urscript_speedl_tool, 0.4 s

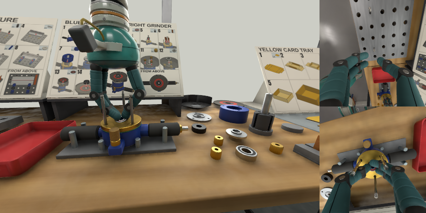R -82 76 223, 0 100 -1, -100 0 7, 2, tips 0 -12 144, 12 1 143, -12 13 147. L -479 -47 132, 0 100 0, 7 0 100, 19, tips 0 19 145, 12 -18 146, -12 -18 147. Base. Head -6 16. Camera 148, 0 27 96, 100 0 0

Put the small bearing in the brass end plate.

speedl(in_tool([0.000, 0.000, -0.002, 0.00, 0.00, 0.00]), a=5) # right
rq_move(228) # right
set_thumb([0.000, -0.041, 0.015]) # right
set_index([0.000, 0.043, 0.009]) # right
set_middle([0.000, 0.035, 0.011]) # right
speedl(in_tool([0.000, 0.000, 0.000, 0.00, 0.00, 0.00]), a=5) # left
rq_move(216) # left
set_thumb([0.000, 0.000, 0.000]) # left
set_index([0.000, 0.000, 0.000]) # left
set_middle([0.000, 0.000, 0.000]) # left
set_base([0.000, 0.000, 0.000])
set_head([0.00, 0.00])
